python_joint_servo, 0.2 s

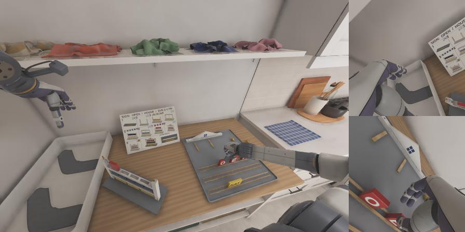R joints -12 82 -23 102 24 -38 51, 439 -549 95, -2 -31 -95, 100 -8 0, 25, tips 16 27 124, 24 66 125, 6 67 125, -10 40 66, -21 39 59. L joints 94 43 -62 99 67 -98 49, 592 200 510, 0 0 -100, -100 0 0, 96, tips 15 12 123, 21 -106 124, 4 -106 125, -13 -107 122, -28 -104 102. Torso joints 866. Base. Head -22 35. Camera 132 -32 745, 76 -30 -57, -37 -93 0
right.servo_j([-0.210, 1.427, -0.396, 1.785, 0.414, -0.661, 0.889])
right.gripper.move(0.025)
right.move_thumb(0.016, 0.027, 0.124)
right.move_index(0.024, 0.066, 0.125)
right.move_middle(0.006, 0.067, 0.125)
right.move_ring(-0.010, 0.040, 0.066)
right.move_little(-0.021, 0.039, 0.059)
left.servo_j([1.637, 0.746, -1.076, 1.732, 1.172, -1.705, 0.855])
left.gripper.move(0.096)
left.move_thumb(0.015, 0.012, 0.123)
left.move_index(0.021, -0.106, 0.124)
left.move_middle(0.004, -0.106, 0.125)
left.move_ring(-0.013, -0.107, 0.122)
left.move_little(-0.028, -0.104, 0.102)
torso.move(0.866)
base.move(0.000, 0.000, 0.000)
head.move(-0.377, 0.612)

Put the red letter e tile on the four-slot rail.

right.servo_j([-0.226, 1.447, -0.401, 1.688, 0.446, -0.580, 0.877])
right.move_index(0.024, 0.067, 0.125)
